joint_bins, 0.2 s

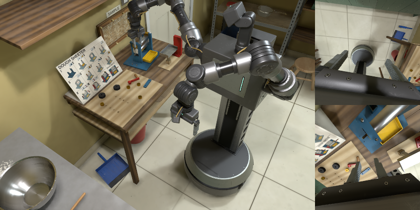R joints 39 133 -67 98 -67 29 -9, 86 -735 228, 0 0 -100, -97 23 0, 38. L joints 142 -9 -136 83 -38 57 -172, 528 8 329, 0 0 -100, 0 -100 0, 110. Torso joints 690. Base. Camera 1096 406 1213, -49 -48 -73, -66 75 -5

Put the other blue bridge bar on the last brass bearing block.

146 121 130 165 125 104 215 89 128 129 128 128 128 128 128 255 128 128 128 128
